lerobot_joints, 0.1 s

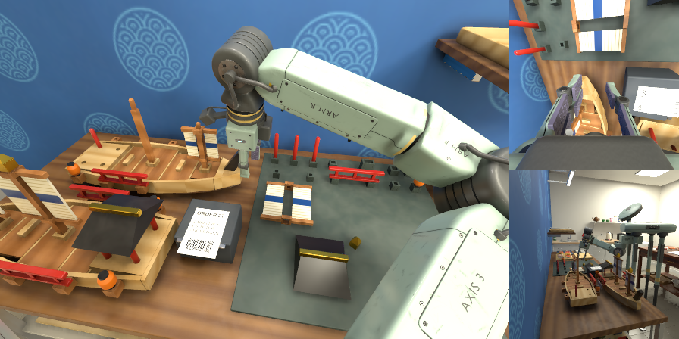R joints 25 105 -64 115 -80 99 -13, 599 261 158, 24 14 -96, -92 -27 -27, 40. Torso joints 619. Base. Head 29 40. Camera 231 41 498, 67 37 -65, 48 -88 0
{"j1.pos": 25.1, "j2.pos": 104.9, "j3.pos": -64.5, "j4.pos": 115.5, "j5.pos": -79.9, "j6.pos": 98.9, "j7.pos": -12.8, "grip.pos": 33, "t1.pos": 618.6, "forward.pos": 0.0, "left.pos": 0.0, "turn_left.pos": 0.0, "pan.pos": 28.7, "tilt.pos": 40.2}

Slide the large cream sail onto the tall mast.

{"j1.pos": 26.3, "j2.pos": 105.3, "j3.pos": -66.5, "j4.pos": 110.3, "j5.pos": -74.9, "j6.pos": 100.3, "j7.pos": -31.0, "grip.pos": 33, "t1.pos": 618.3, "forward.pos": -0.1, "left.pos": -0.1, "turn_left.pos": 0.0, "pan.pos": 28.7, "tilt.pos": 40.1}
